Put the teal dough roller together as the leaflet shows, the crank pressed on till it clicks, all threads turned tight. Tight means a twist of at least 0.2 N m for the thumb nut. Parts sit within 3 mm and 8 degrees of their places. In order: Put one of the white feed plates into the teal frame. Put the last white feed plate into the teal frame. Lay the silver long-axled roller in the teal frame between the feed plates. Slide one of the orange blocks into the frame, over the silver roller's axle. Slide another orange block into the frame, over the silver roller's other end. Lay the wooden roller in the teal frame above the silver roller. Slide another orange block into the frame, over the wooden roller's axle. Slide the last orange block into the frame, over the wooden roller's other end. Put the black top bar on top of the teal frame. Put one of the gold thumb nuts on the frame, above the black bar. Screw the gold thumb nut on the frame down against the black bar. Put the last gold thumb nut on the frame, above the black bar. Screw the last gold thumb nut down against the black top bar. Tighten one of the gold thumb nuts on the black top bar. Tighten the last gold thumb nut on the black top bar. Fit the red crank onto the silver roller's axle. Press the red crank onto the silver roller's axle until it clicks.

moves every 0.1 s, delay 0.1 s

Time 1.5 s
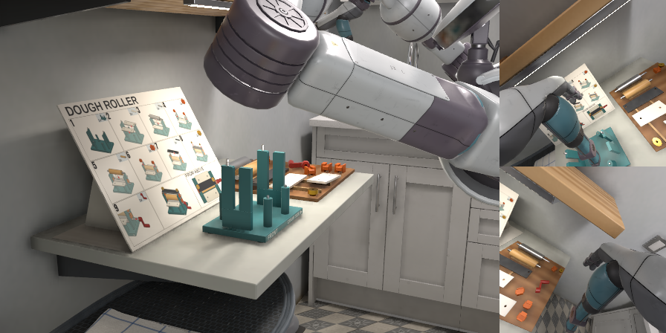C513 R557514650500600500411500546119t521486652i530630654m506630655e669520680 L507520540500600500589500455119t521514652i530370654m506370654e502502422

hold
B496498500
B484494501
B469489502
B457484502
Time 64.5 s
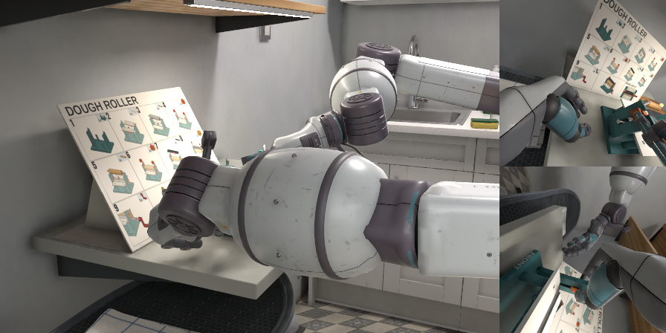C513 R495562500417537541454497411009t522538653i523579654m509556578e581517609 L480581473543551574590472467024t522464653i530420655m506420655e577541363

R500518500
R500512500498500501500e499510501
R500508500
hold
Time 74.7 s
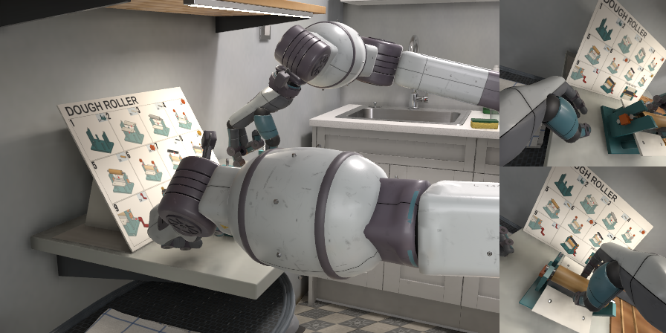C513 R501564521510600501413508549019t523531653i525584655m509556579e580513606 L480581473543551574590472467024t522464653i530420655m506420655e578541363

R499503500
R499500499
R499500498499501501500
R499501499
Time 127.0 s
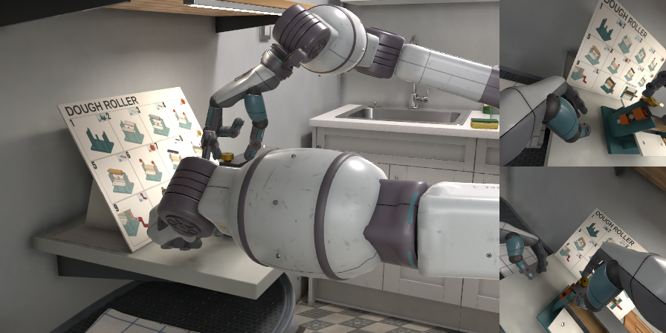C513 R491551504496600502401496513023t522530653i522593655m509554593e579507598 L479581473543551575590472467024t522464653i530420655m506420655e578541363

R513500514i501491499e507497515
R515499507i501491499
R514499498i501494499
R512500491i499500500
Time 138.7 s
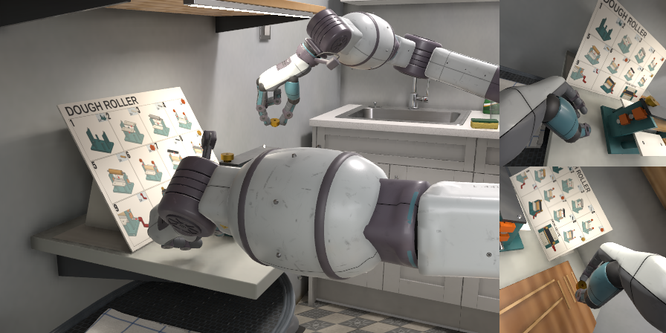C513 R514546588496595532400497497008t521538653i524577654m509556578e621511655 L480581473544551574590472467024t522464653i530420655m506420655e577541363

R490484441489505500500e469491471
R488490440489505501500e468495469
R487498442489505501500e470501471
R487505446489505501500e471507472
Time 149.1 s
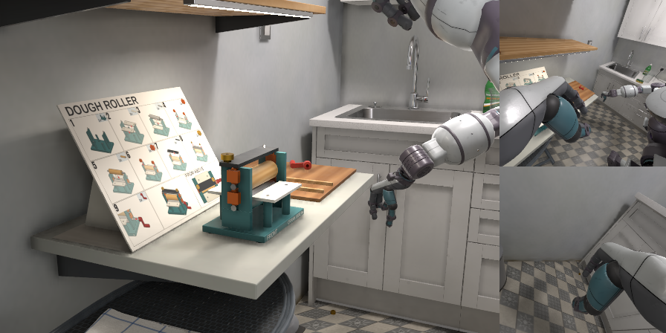C513 R611655686499600503457497590034t521521653i521596655m509555592e723548674 L568489476555576534552500415024t522464653i530420655m506420655e580531362

R500564500501506501500
R502566498500506500500
R501565498500505500500e465528503
R501561499500505500500e466528501
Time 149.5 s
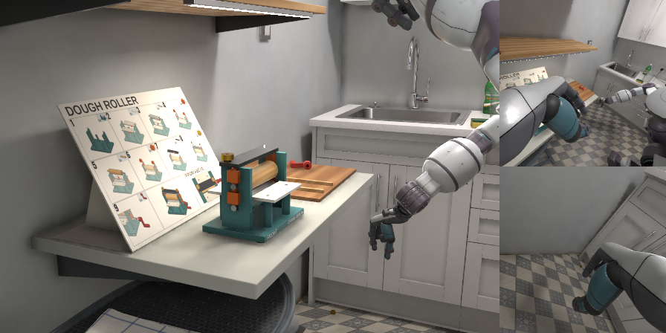C513 R612680686499600503464497593034t521521653i521596655m509555592e712556676 L568489476555576534552500415024t522464653i530420655m506420655e580531362

R501549500501504500500e470523500
R501536499501503500500
R500518499
hold
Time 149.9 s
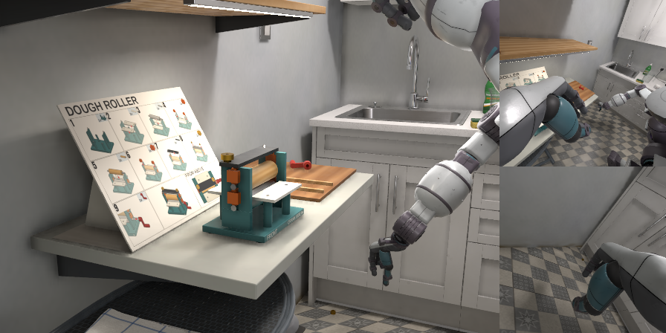C513 R612702686499600503470496595034t521521653i521596655m509555592e699567676 L568489477555576534552500415024t522464653i530420655m506420655e580531362

hold
R500500500
hold
Re506505498
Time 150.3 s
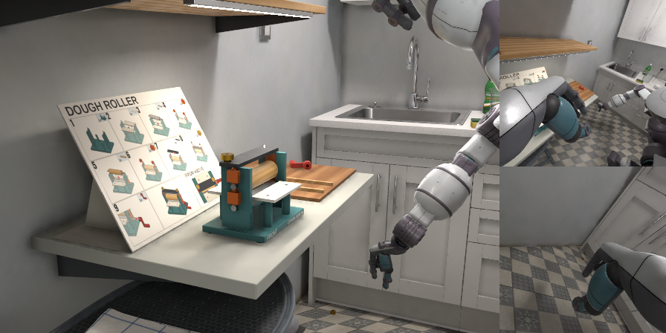C513 R612703686499600504470496595034t521521653i521596655m509555592e699568676 L568489476555576534552500415024t522464653i530420655m506420655e580531362

Re510508497
Re512510496
Re511510496
Re513511495
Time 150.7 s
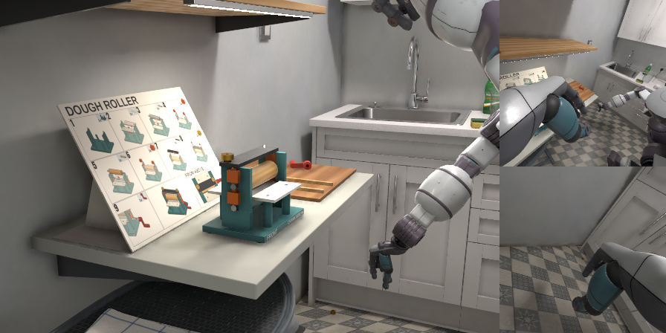C513 R612703686499600504470496595034t521521653i521596655m509555592e702571675 L568489476555576534552500415024t522464653i530420655m506420655e580531362

Re512511495
Re511510495
Re510510495
Re510510495
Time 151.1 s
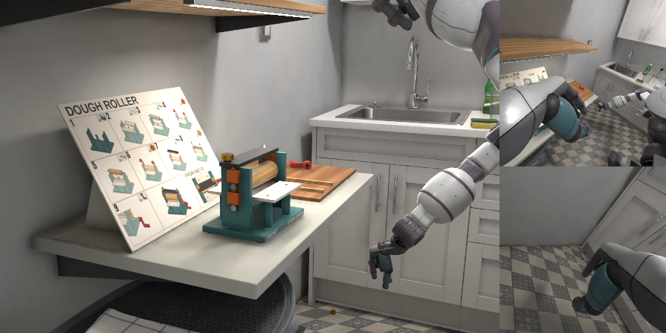C513 R612703686499600504470496595034t521521653i521596655m509555592e707575673 L568489476555576534552500415024t522464653i530420655m506420655e580531362

Re510510495
Re510511494
Re510511494
Re510512493
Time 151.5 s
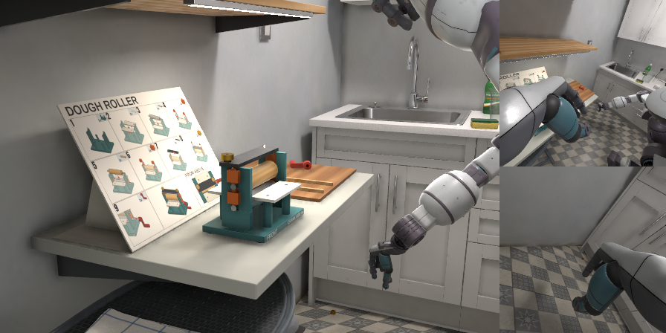C513 R612703686499600504470496595034t521521653i521596655m509555592e711580670 L568489476555576534552500415024t522464653i530420655m506420655e580531362

Re510512493
Re510513492
Re510512492
Re510512492
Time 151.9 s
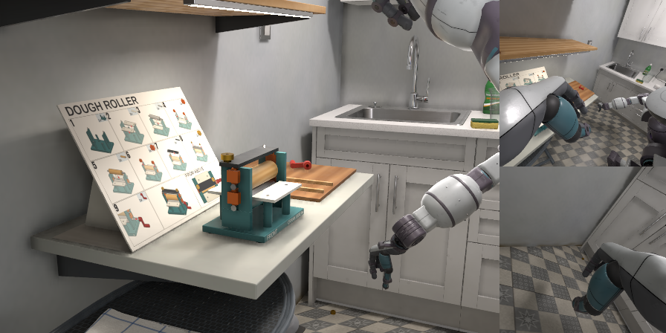C513 R612703686499600504470496595034t521521653i521596655m509555592e716585667 L568489476555576534552500415024t522464653i530420655m506420655e580531362

Re510513491
R500501499e510515490
R500500500500500501500e510515489
Re511516488
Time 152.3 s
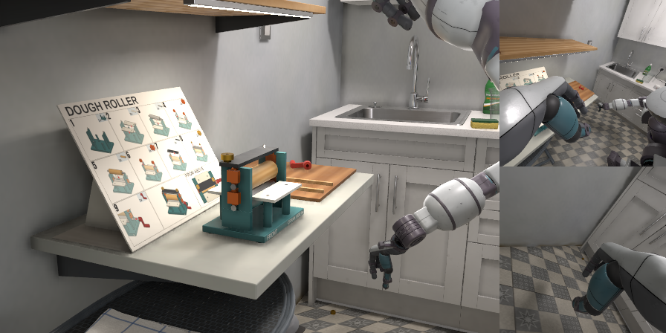C513 R612703686499600504470496595034t521521653i521596655m509555592e720591663 L568489476555576534552500415024t522464653i530420655m506420655e580531362

Re510517487
Re509519486
Re509520485
Re509521484
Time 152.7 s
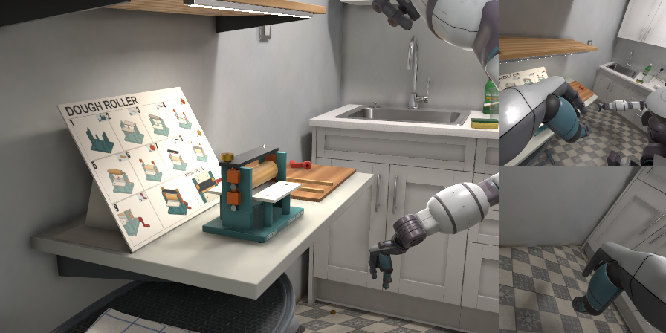C513 R612703686499600503470497595034t521521653i521596655m509555592e724598658 L568489476555576534552500415024t522464653i530420655m506420655e580531362

Re509522482
Re508523480
Re507523479
Re506524477
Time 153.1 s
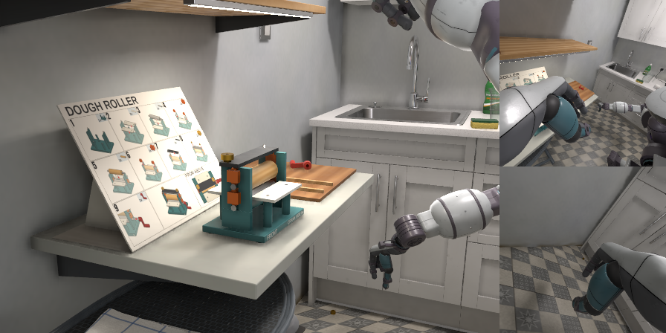C513 R612703686499600503470497595034t521521653i521596655m509555592e729607650 L568489476555576534552500415024t522464653i530420655m506420655e580531362

Re505526475
Re504527474
Re502527472
Re500527471
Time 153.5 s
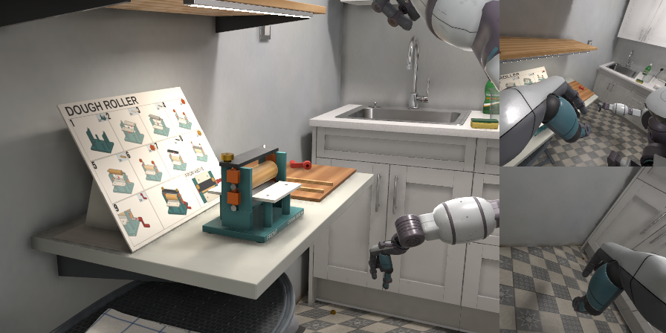C513 R612703686499600503470497595034t521521653i521596655m509555592e731618640 L568489476555576534552500415024t522464653i530420655m506420655e580531362

Re498527470
Re497527469
Re495526468
R499500500e492525468
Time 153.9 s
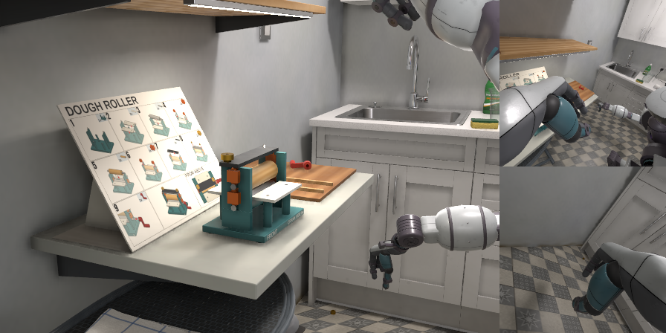C513 R612703686499600503470497595034t521521653i521596655m509555592e731629627 L568489476555576534552500415024t522464653i530420655m506420655e580531362

Re493518477
hold
hold
hold
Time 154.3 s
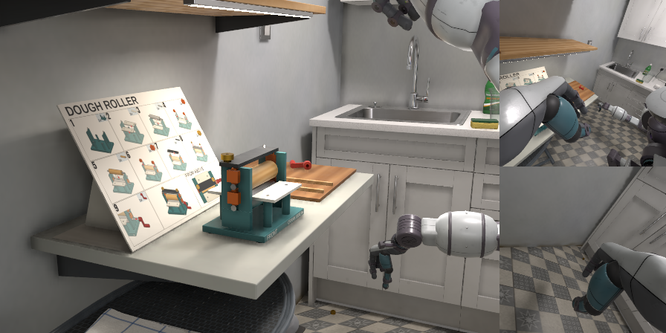C513 R612703686499600503470497595034t521521653i521596655m509555592e729636618 L568489476555576534552500415024t522464653i530420655m506420655e580531362

hold
B501498500
B502495500
B504490500
B506486500
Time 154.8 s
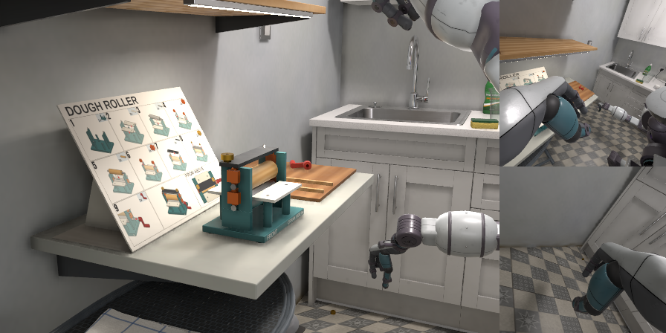C513 R612703687499600504470496595034t521521653i521596655m509555592e729636619 L568489477555576534552500415024t522464653i530420655m506420655e580531363

B507482500
B508479500
B510476500
B511473500
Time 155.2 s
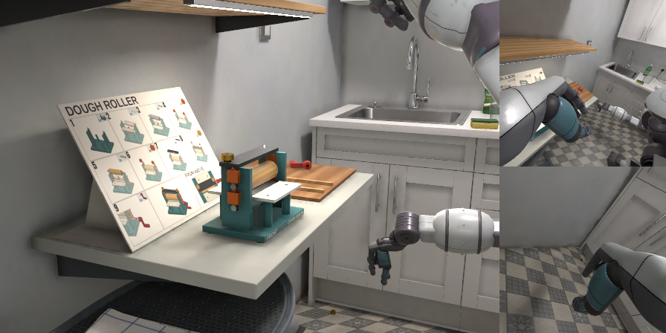C513 R613703695499600504470496595034t521521653i521596655m509555592e729636627 L569489485555576534552500415024t522464653i530420655m506420655e581531371

B512470500
B513468500
B514466500
B515464500
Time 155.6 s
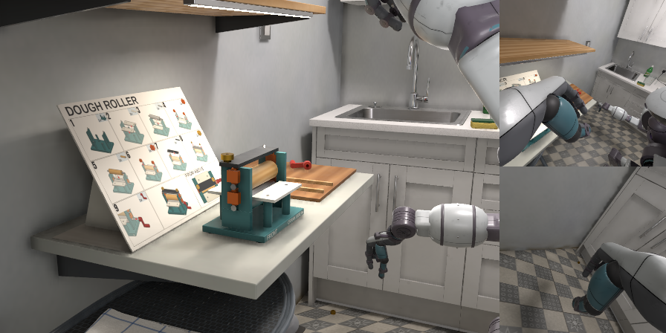C513 R614703709499600503470496595034t521521653i521596655m509555592e730636641 L570489499555576534552500415024t522464653i530420655m506420655e582531384

B515463500
B515462500
B515462500
B516462500
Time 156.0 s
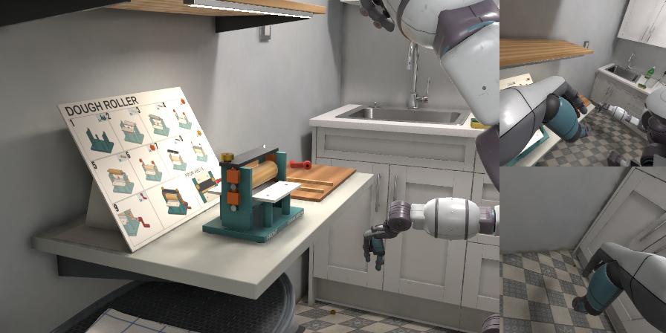C513 R615703726499600503470496595034t521521653i521596655m509555592e732636658 L571489517555576534552500415024t522464653i530420655m506420655e583531402

B516462500
B515463500
B514465500
B514467500
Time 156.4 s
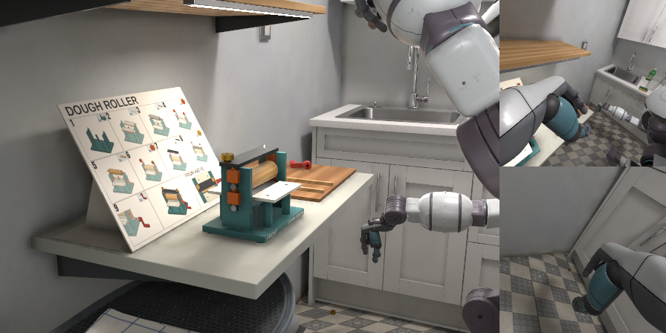C513 R616703744499600503470496595034t521521653i521596655m509555592e733636676 L572489535555576534552500415024t522464653i530420655m506420655e584531420

B513468500
R500500500 B512471500
B510474500
B509477500
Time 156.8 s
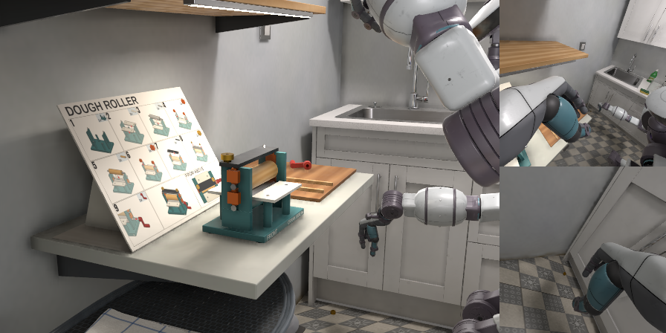C513 R617704760499600503470497595034t521521653i521596655m509555592e734636694 L573489551555576534552500415024t522464653i530420655m506420655e585531438

B508480500
B507483500
B505487500
B504491500
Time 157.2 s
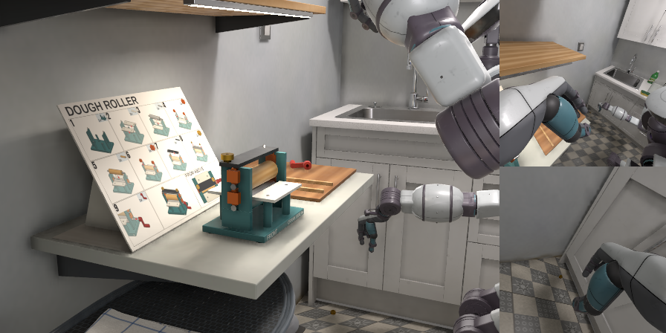C513 R618703769499600503470496595034t521521653i521596655m509555592e734636701 L574489559555576534552500415024t522464653i530420655m506420655e586531444

B502495500
hold
hold
hold
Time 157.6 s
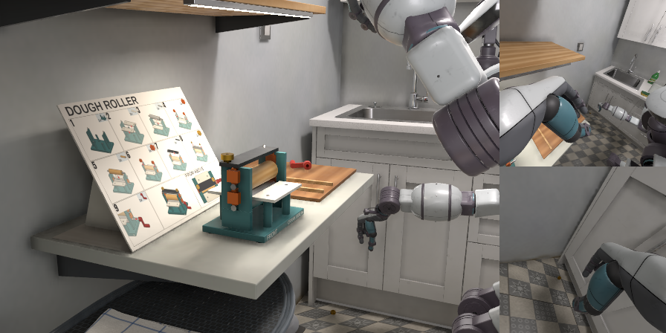C513 R618703771499600503470496595034t521521653i521596655m509555592e735636703 L574489562555576534552500415024t522464653i530420655m506420655e586531447

R500503500e499505496 L500502500
R501508500e497513490 L499507501e498508501
R501513499e496520487 L499512501e496513502
R500516500e496524487 L498517501e495518502
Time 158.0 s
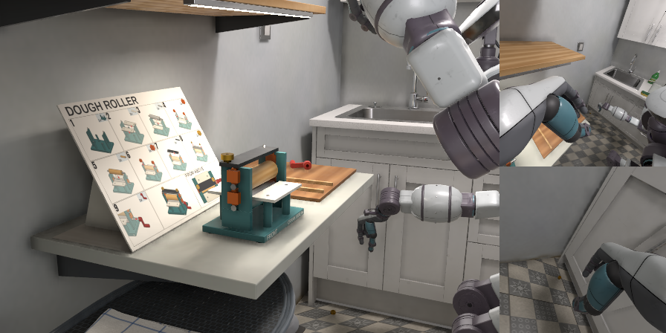C513 R618705771499600503470497595034t521521653i521596655m509555592e734639701 L574490562555576534552500415024t522464653i530420655m506420655e586533447

R500520500e495527487 L499520500e497521501
R501524500e494529487 L499525500e501522499
R500526500e494529488 L500525501e501522499
R500524500500500500500e495527491 L500523501500500499500e499522500
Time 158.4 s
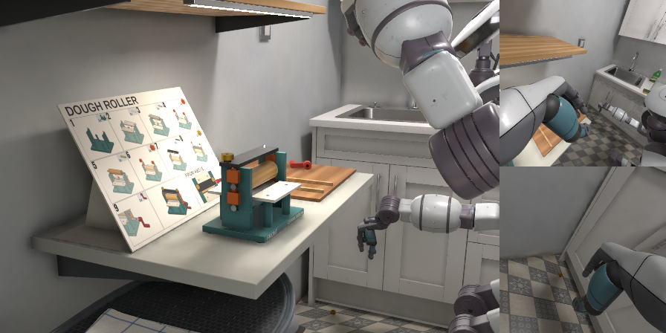C513 R618714771499600503470497595034t521521653i521596655m509555592e732650695 L573499562555576534552500415024t522464653i530420655m506420655e585542447

R500522500e496525493 L499521500e498522501
R500521500e497525494 L499521500e498521501
R500521500e497525494 L500521500e497521501
R501522500e497525494 L501521500e497522501
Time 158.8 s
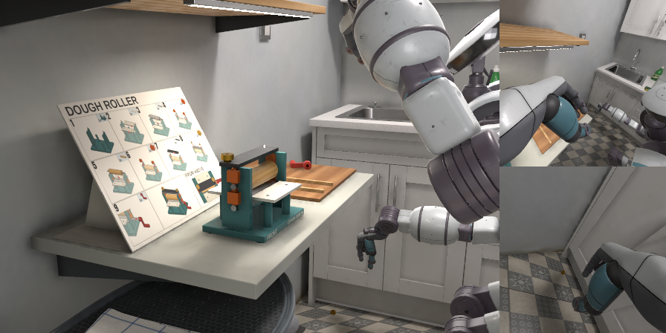C513 R618724771499600503470497595034t521521653i521596655m509555592e730662692 L573509562556576534552500415024t522464653i530420655m506420655e585551447

R500520500e497525495 L500521500e495523503
R500520500e497526495 L499521500e495523503
R500521500e496526495 L499522500e496523502
R500522500e496526495 L500522500e496523502
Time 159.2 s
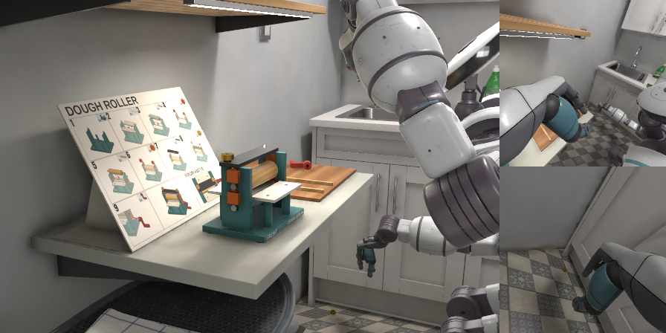C513 R619734771499600503470497595034t521521653i521596655m509555592e729673690 L573519562555576534553500415024t522464653i530420655m506420655e584561448

R499521500e496526495 L501521500e497522501
R499521500e496525495 L501521500e499521500
R500519501e497524496 L500520500e497520501
R500519500e497524496 L500519500e498520501
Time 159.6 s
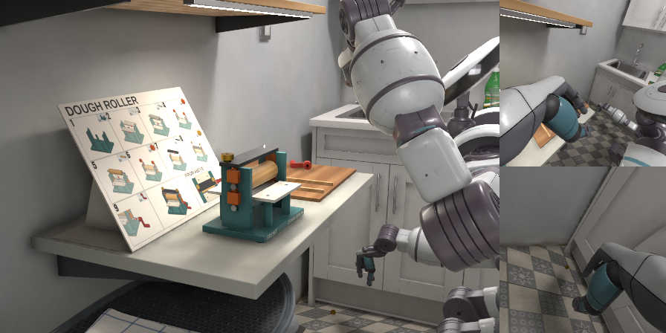C513 R618743771499600503470497595034t521521653i521596655m509555592e728684687 L573528562556576534552500415024t522464653i530420655m506420655e584571448

R499521500e496525495 L500520500e503517499
R499521500e496525494 L501521499e507515497
R500519500e496524494 L502520499e507515497
R500518500e496523494 L502519499e508514497
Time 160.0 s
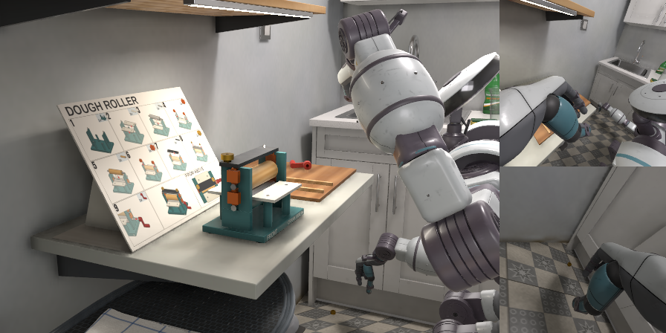C513 R618753771499600503470497595034t521521653i521596655m509555592e726697685 L573538562556576534552500415024t522464653i530420655m506420655e586581447

R499519501e495523493 L501519500500500501500e510512497
R499518501e494523492 L500518500e509512497
R499515500e494522492 L501516499e505513499
R499511500e495519492 L501512499e500513501
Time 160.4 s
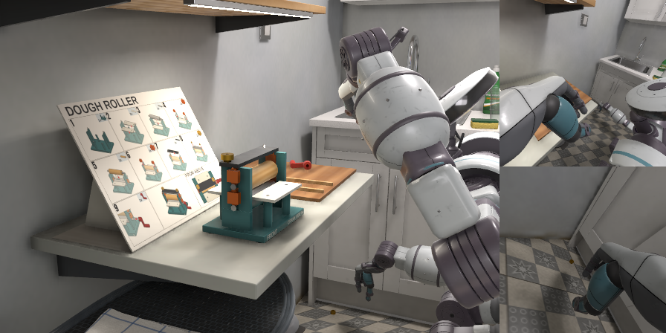C513 R618760771499600503470497595034t521521653i521596655m509555592e724705682 L574545562555577534553500415024t522464653i530420655m506420655e589585446

R500507500e495514491 L501507499e501507500
Re496507493 Le503501499
hold
hold
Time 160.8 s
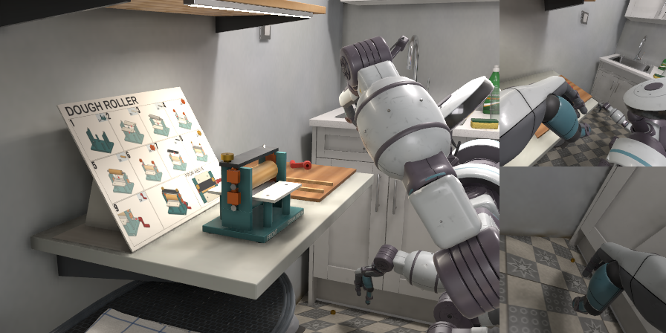C513 R618763771499600503470497595034t521521653i521596655m509555592e722711679 L574549562555576534552500415024t522464653i530420655m506420655e590588446

hold
hold
Rt500495501i500507501
Rt500483502i500517501
Rt501477501i500528499
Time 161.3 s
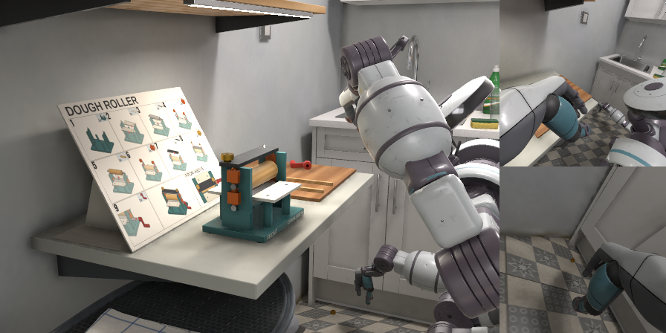C513 R618763771499600503470497595036t521520653i521597655m509555592e722711679 L574549562555576534552500415024t522464653i530420655m506420655e590588446

Rt501476499i500526497
Rt500480497
hold
hold
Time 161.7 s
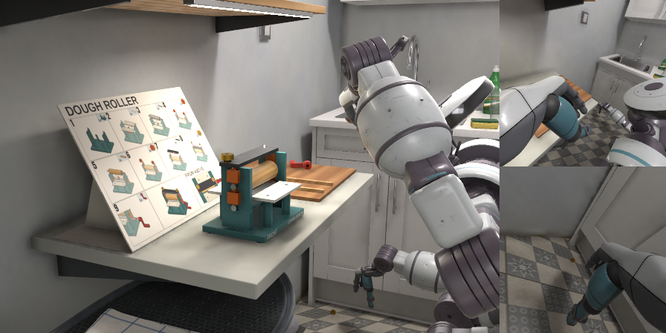C513 R618763771499600503470497595079t522492653i521628653m509555592e722711679 L574549562555576534552500415024t522464653i530420655m506420655e590588446

hold
R496505505500501500500t500502501i500498501
R492511510500502500500t500505502i500494502
R489516514500502500500t500509501i500491501
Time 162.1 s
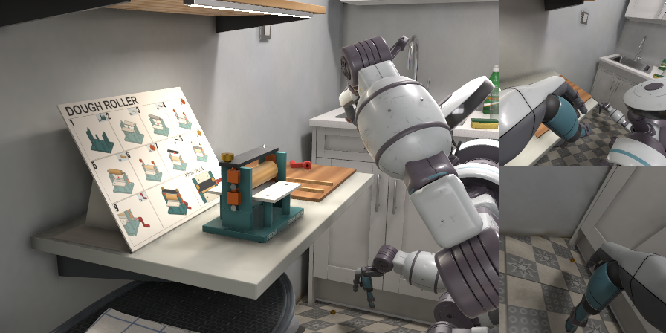C513 R617764772499600503471497596085t521486652i521628653m509555592e721711679 L574549562555576534552500415024t522464653i530420655m506420655e590588446

R487517517501503500500t500510501i500490501
R487519519501503500500t500511500i500490500
R486520519500503500500t500510500i500491500
R486519520500503500500t500511500i500490500
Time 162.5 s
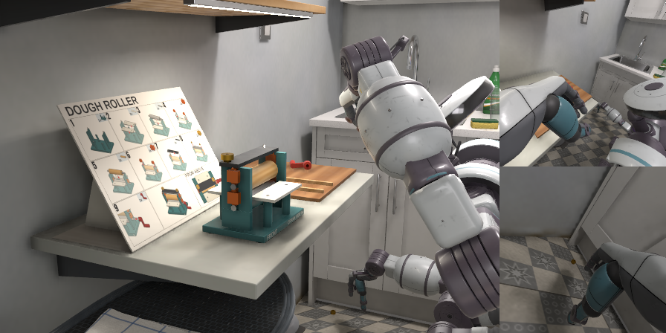C513 R612772779499600503475497597067t521498653i521616655m509555592e712714682 L574549562555576534552500415024t522464653i530420655m506420655e590588446

R485519520501503500500t500510500i500489497
R485519520501503501500t500510495i501489491
R486519519500504501500t501510489i502490486
R486519519500504500500t502509486i503491484
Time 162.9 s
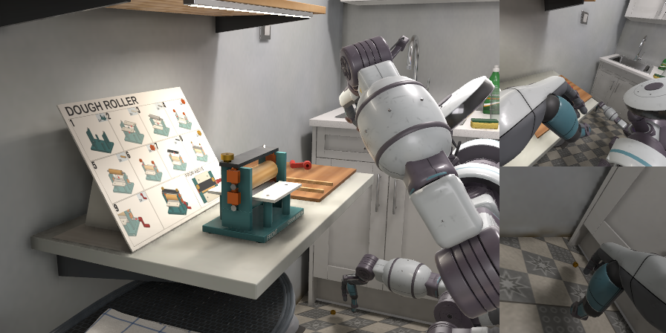C513 R606780788499600503479497598046t522512653i522601651m509555592e701715687 L574549562555576534552500415024t522464653i530420655m506420655e590588446

R486520519501503500500t502506488i502491489
R486520519501503500500t501507490i501496495
R486519519501503500500t500506494i500497499
R485519519501503500500i500498500
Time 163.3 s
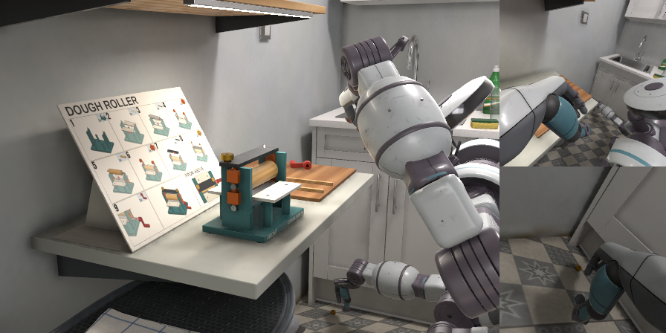C513 R600789796499600503484497599030t524522637i525590635m509555592e688715691 L574549562555576534552500415024t522464653i530420655m506420655e590588446

R486519519500503500500
R486519518500503500500
R487517518501503500500t501502500
R489514514501503500500t501501499i500499499
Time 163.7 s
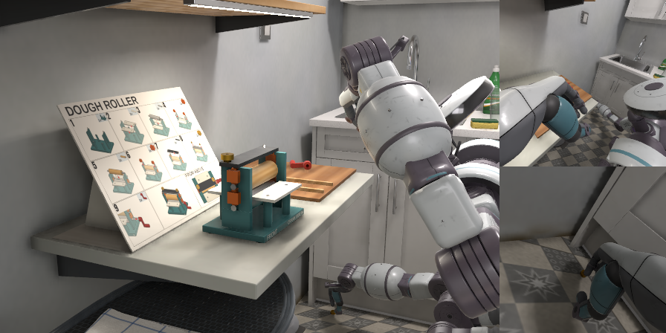C513 R593797805500600503489497599025t523526634i525588635m509555592e675714697 L574549562555577534552500415024t522464653i530420655m506420655e590588446

R492510510t501503499i501497499m500499499
R495507507501501500500t500501500i500499500m500499500
R497505505i500501500
R498503503500501500500m500500501
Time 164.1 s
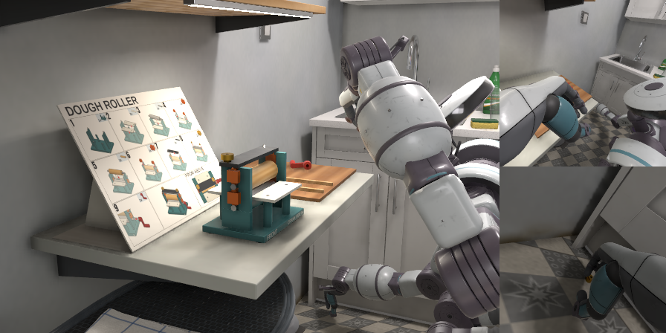C513 R590802810500600503492497600021t524529633i525586635m509554592e667711701 L574549562555576534552500415024t522464653i530420655m506420655e590588446

Ri500501500
hold
hold
hold
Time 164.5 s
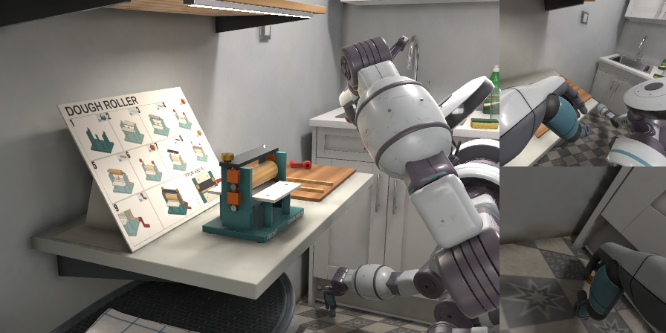C513 R589803811500600503493497600022t524529634i525588635m509554593e665711702 L574549562555576534552500415024t522464653i530420655m506420655e590588446

R504503507
R508507514
R510508518
R510508518
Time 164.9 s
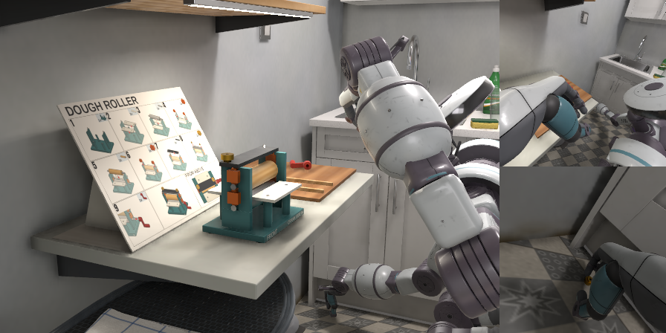C513 R591805814500600503493497600022t524529634i525588635m509554593e664710704 L574549562555576534552500415024t522464653i530420655m506420655e590588446

R509508516
R507508513
R506507511
R504505508
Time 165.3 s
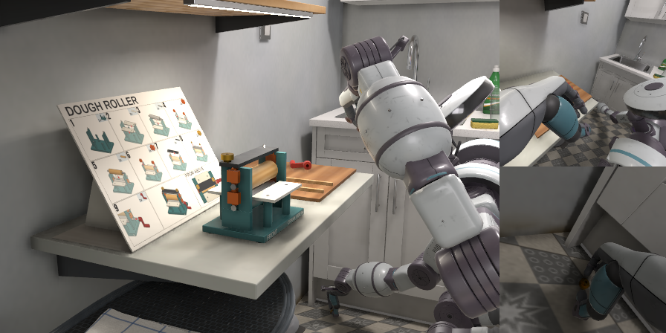C513 R595809821500600503493497600022t524529634i525588635m509554593e662706710 L574549562555576534552500415024t522464653i530420655m506420655e590588446

R502504505
R501503502
R500501501
hold
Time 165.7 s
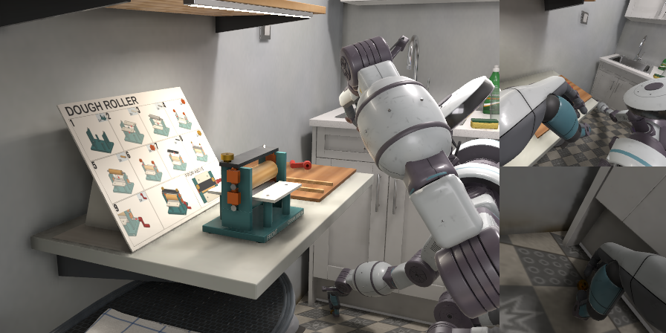C513 R596810823500600503492497600022t524529634i525588635m509554593e660705713 L574549562555576534552500415024t522464653i530420655m506420655e590588446

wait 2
R500501498
R500502497
R500502497
R500502499
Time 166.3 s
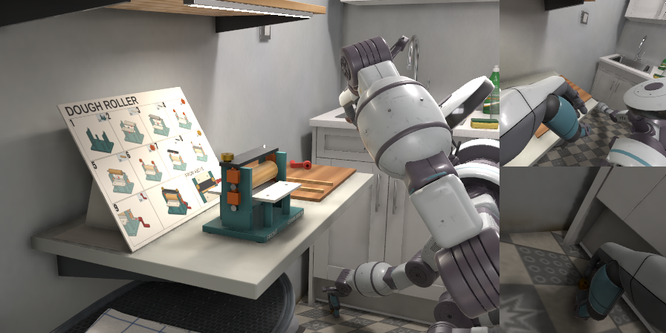C513 R596811822500600503493497600022t524529634i525588635m509554593e660705712 L574549562555576534552500415024t522464653i530420655m506420655e590588446

R500502500
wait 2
R500501500
hold
R500501500
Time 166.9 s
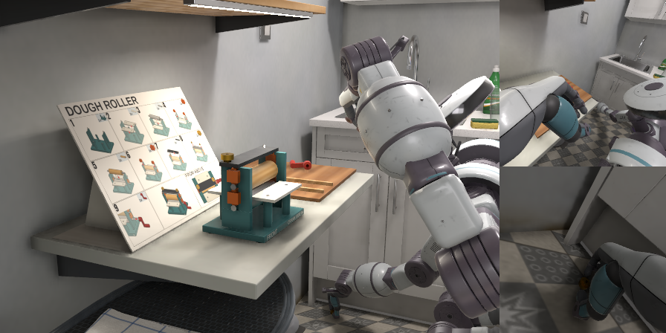C513 R596811822500600503492497600022t524529633i525588635m509554593e660705712 L574549562555576534552500415024t522464653i530420655m506420655e590588446

R500502500
Rt500500499
R500501500
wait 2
Rt500503501i500497501
R500501500t500504501i500496501
Ri500495500
Rt500503500i501495500
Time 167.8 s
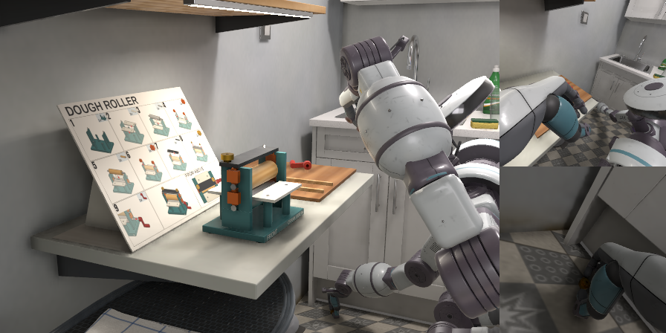C513 R596811822500600504493496600018t524531633i525585635m509554593e659705712 L574549562555576534552500415024t522464653i530420655m506420655e590588446

Ri501495500
Rt500502500i501495500
R500502500t500503500i500495500
Rt500503500i500495500
